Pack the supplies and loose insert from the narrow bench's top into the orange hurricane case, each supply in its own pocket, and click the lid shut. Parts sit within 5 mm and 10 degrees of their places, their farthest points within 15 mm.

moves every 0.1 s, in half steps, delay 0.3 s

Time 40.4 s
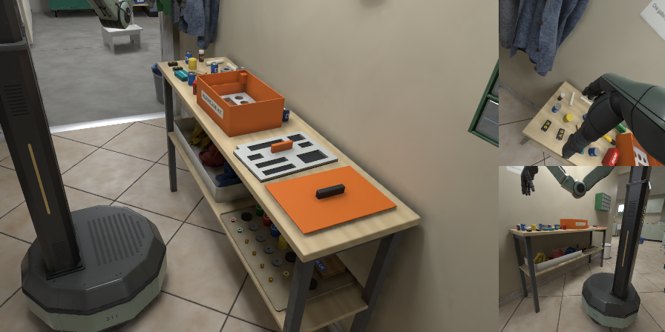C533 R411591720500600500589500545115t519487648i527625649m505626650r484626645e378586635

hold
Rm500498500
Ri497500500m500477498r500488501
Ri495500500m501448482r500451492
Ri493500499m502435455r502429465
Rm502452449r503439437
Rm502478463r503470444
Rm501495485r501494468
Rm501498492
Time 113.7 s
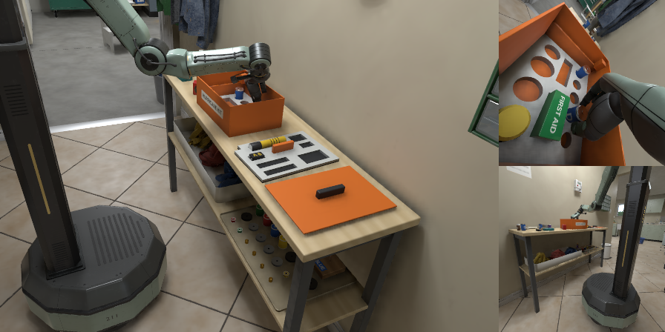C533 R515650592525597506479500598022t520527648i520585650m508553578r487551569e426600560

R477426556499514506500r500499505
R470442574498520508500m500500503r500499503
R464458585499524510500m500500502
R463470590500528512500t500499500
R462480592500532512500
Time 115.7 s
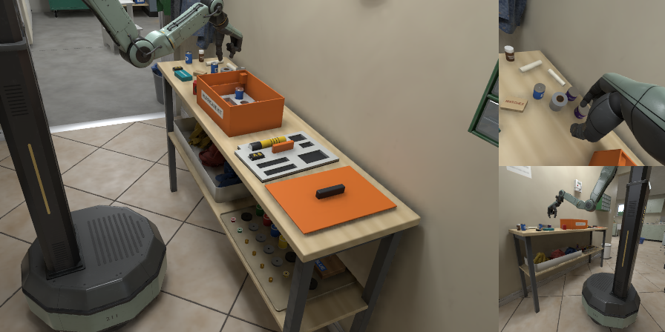C533 R481630673492599507573500569027t520524648i520589650m508552589r487548579e406605592

R461532583509524503500
R470538565506516501500
R481542541503510501500
R491528520503506501500
R498510504
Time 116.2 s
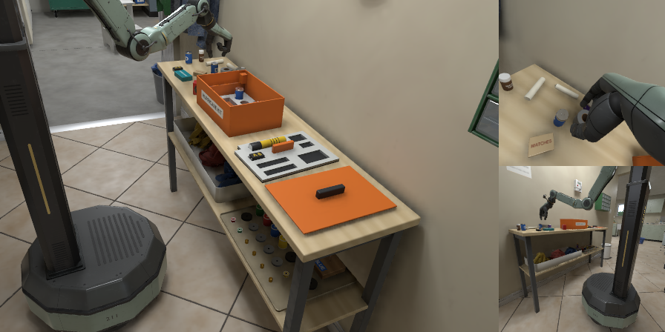C533 R470637697490598517588500548027t520524648i520589650m508552589r487548579e401603602

hold
hold
hold
R498522504
R497542509t500501500i500498500
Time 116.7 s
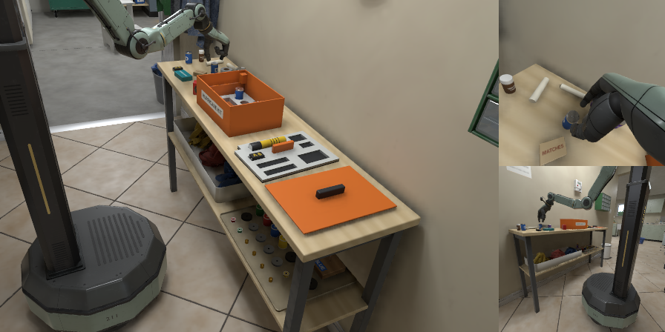C533 R468642701491598518590500544027t520524648i520589650m508552589r487548579e399603604

R497544509t500502500i500497500
R497532507t501508499i501491498m500500498r500500498
R497516502502500499500t500500501i500499500m499500500r500500501
Rt499500500r500500501
R500500500
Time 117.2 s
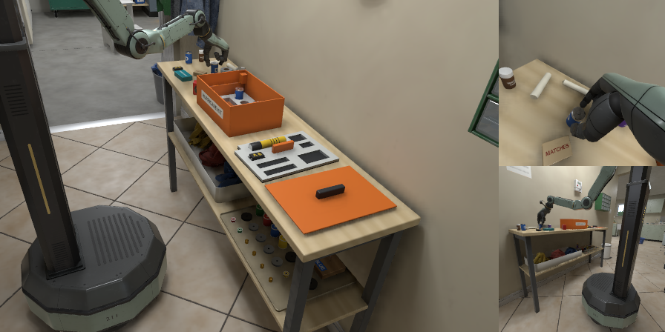C533 R468650703490598518590500545025t520525648i520587650m508552589r487548579e399603604

Rt500502500i500499500m500500501
Rt500505500i500495500
hold
Rt500505500i500495500
Rt500504500i500495500
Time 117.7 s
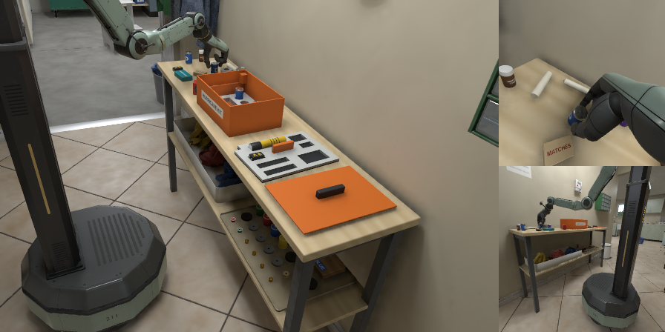C533 R468651703491598519590500545022t519527649i520585650m508552589r487548580e399603604

Rt500499500i500498500
Rt500506498i501492498m500500499r500500498
Rt501513497i502485496m500500496r500500496
Rt502519495i503481494
Rm500500496r500500496
Rt502519495i503482495m500500496r500500497
Rm500500496r500500497
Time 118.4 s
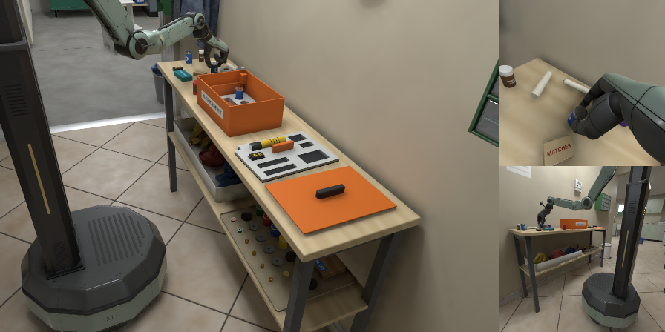C533 R468652703491598519590500545015t519532648i520579650m508552588r487548578e399603604

Rm500500496r500500497
R499494498m500500496r500501497
R502466496
R505434492m500500496r500501497
R509412480500502500500
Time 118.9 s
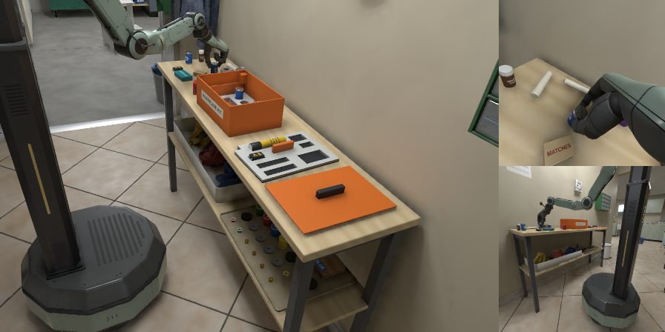C533 R468652703491598519590500545014t520532648i521579650m508552582r487548573e399603604

R513406465500504500500
R522412450498508501500m500502499r500501498
R528424437498512501500
R534438423500514500500
R536450415498518501500r499501499
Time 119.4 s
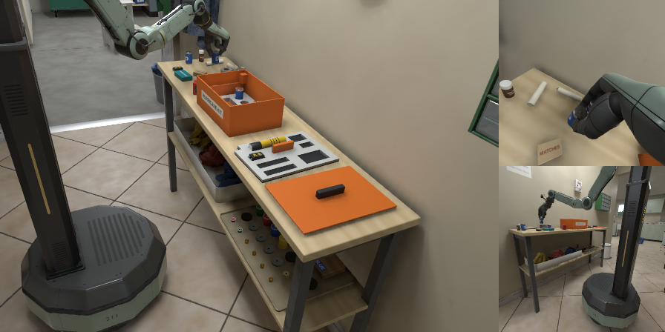C533 R469634699492598519590499543014t520532648i521579650m508552577r487550569e400603603

R538462408498520501500
R539472406498522501500
R541482405498524501500
R542488403498524501500
R541492402498526501500
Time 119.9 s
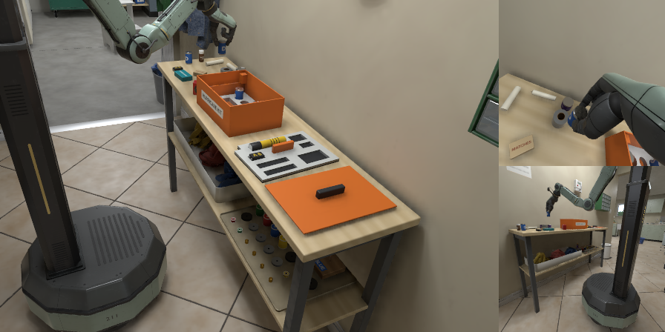C533 R478618677494598521596499529015t520532648i521579650m508554576r486551567e402605597

R540498403498526501500
R540502403499526498500
R541504402499526498500
R540510403498524501500
R539514406498524501500
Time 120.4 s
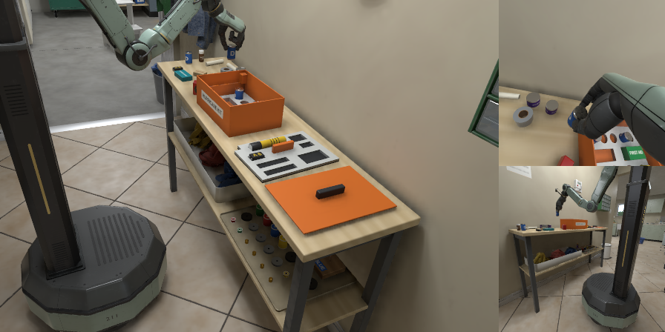C533 R489615651498598521600500506015t519532648i521579650m508554576r486551567e403607588

R540522407497522499500
R539532410499520498500
R536544415499518498500
R533554422499516498500
R525570436499512498500
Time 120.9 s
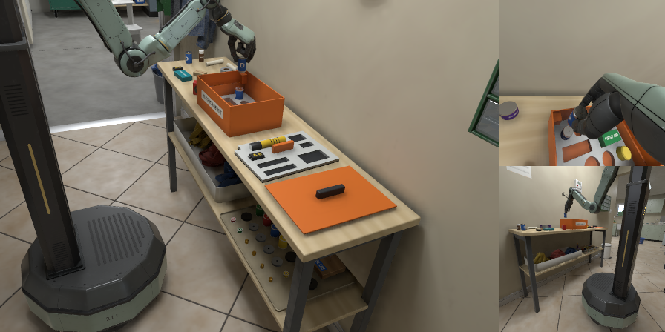C533 R500618624503598521599500483015t519532648i521579650m508554576r486551567e403610579

R519578452500508500500
R510574472t503519495
R505560490499502498500
R501536497
hold
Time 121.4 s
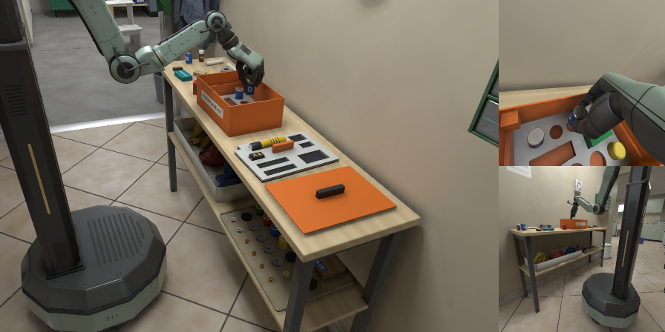C533 R508636604506598520596501470015t519532648i521579650m508554576r486551567e399612571

hold
hold
hold
R500502500
R500506500
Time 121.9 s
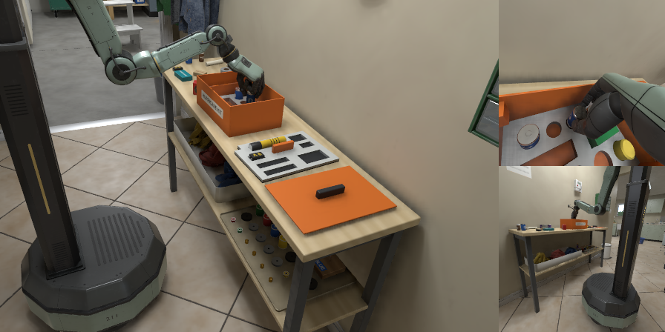C533 R509644602506598520595500470015t520533648i521579650m508554576r486551567e397613570

R500508500
R500508500
R500508500
R500508500
R500508500
R500510500
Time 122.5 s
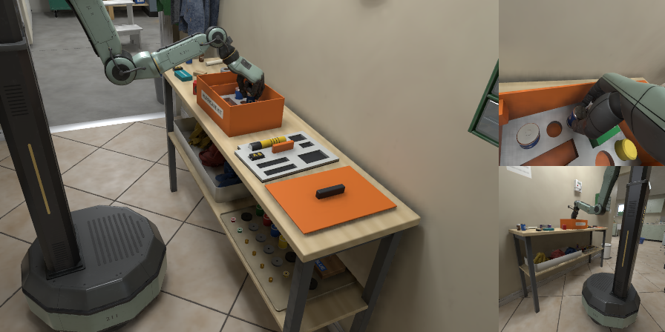C533 R509646602506598520595500470015t520533648i521579650m508554576r486551567e396613570

R500510500
R500508500
R499508498
R497508499
R498506501
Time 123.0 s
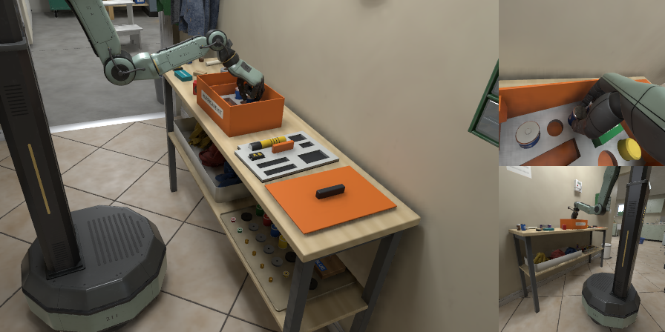C533 R509649603506598520595500470015t520533648i521579650m508554576r486551567e396613570

R500502500
hold
hold
R500502500t502515496i501486496
Rt501506499i501494499
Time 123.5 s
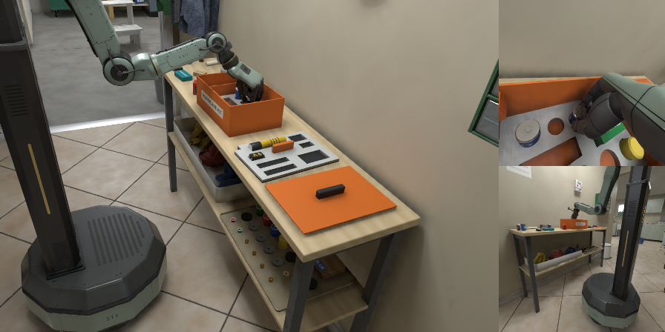C533 R509650603507598520595500470015t520532648i521579650m508554576r486551567e395614570

Rt500499500i501500500
Ri501501500
Ri500501500
Rt500499500
Rt500498500i499502500
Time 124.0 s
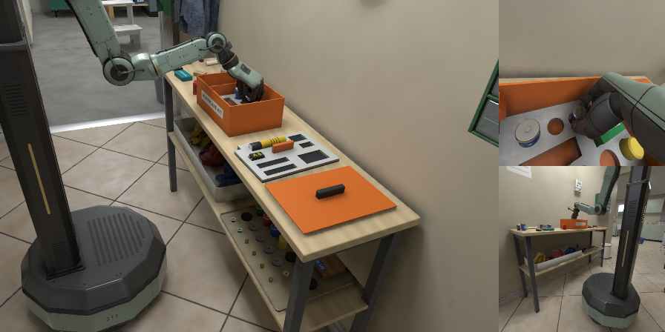C533 R509650602507598520595500470017t520531649i521580650m508554576r486551567e395614570

Rt500495500i499504500
Rt500496500i499504500
Rt500498500m500499505r500498505
R500496500m500500507r500499506
R498466504500498500500m500500507r500500508
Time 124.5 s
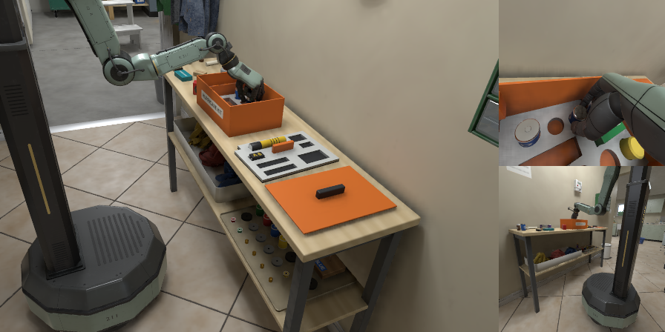C533 R509651602506598520595500470022t520527649i520583650m508554576r486551567e395614570

R493432507498494501500t499500500i499501500m500500504r501499507
R480416517497486499500t499497500i499503500m500500503r501499506
R470420527496474500500m500500503r501498504
R465438530497468502500r500499502
R463458531497464502500t500499500m500500503
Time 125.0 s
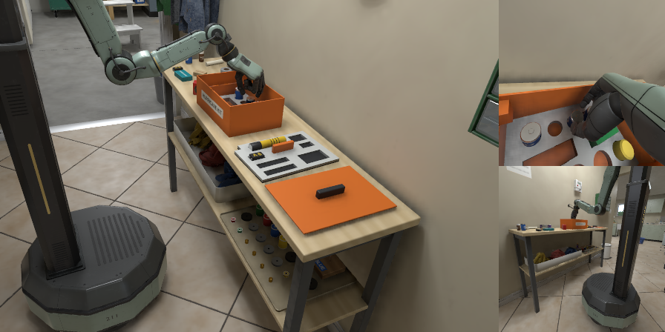C533 R508641604506598519596499473024t520526649i520586650m508553584r486550576e396613570

R466472529497464502500
R469480530497464502500m500500502
R471486528496464500500m500500502
R471490526497464499500m500499502
R470492524497464499500
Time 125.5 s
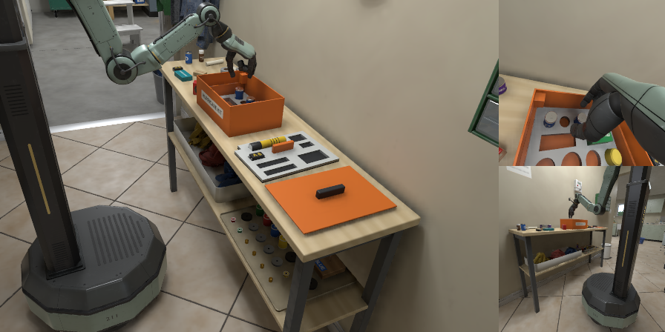C533 R498627612500599516600499504028t519524649i519589650m508553588r487548579e397613571

R472494523497464499500
R472496523497464499500
R475498524497464499500
R473500525497464499500
R472500523497466499500
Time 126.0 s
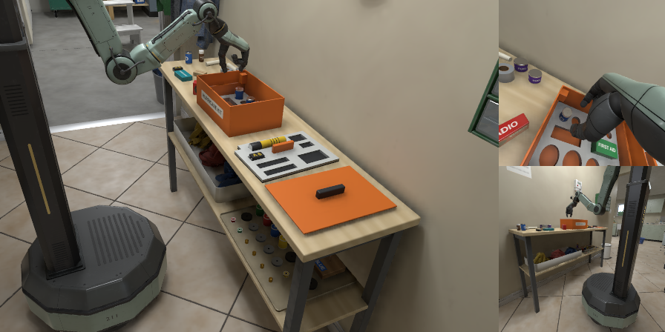C533 R490625619496599512593499538028t519524649i519589650m508552590r487548579e396613571

R474500522497466499500
R474500522497464499500
R472502523497464499500
R473502525498466497500
R470504524498466497500
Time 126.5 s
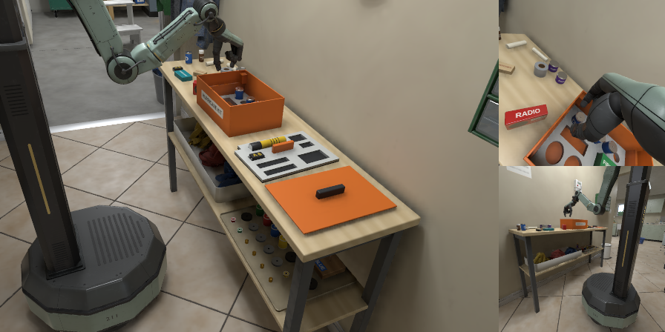C533 R482625625495600506574500567028t519524649i519589650m508552590r487548579e397613572

R469506525499464498500
R469508525499464498500
R469512525498464497500
R468516528498466497500
R465522530501466497500
